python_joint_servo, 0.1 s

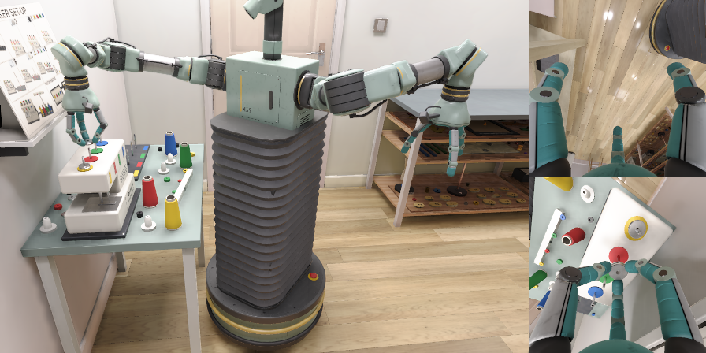R joints 105 44 -92 83 142 -123 133, 549 -301 277, 0 0 -100, 63 -78 0, 24, tips 0 -19 146, 18 10 146, -18 10 146. L joints 106 24 65 110 25 127 85, 164 587 318, 0 0 -100, 0 -100 0, 142, tips 0 82 147, 71 -41 147, -71 -41 147. Torso joints 286. Base. Camera 1150 662 698, -76 -46 -46, -53 85 3
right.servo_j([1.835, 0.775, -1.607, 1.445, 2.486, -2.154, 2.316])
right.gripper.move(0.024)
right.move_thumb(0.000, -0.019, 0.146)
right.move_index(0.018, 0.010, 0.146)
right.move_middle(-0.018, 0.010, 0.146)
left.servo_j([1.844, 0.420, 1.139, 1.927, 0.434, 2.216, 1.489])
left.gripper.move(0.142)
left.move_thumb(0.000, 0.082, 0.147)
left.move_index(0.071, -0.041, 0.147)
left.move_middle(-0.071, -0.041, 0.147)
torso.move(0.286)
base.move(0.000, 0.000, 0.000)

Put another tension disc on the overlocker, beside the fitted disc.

right.servo_j([1.832, 0.780, -1.606, 1.447, 2.483, -2.152, 2.313])
right.gripper.move(0.009)
right.move_thumb(0.000, -0.014, 0.144)
right.move_index(0.011, 0.006, 0.143)
right.move_middle(-0.011, 0.006, 0.143)
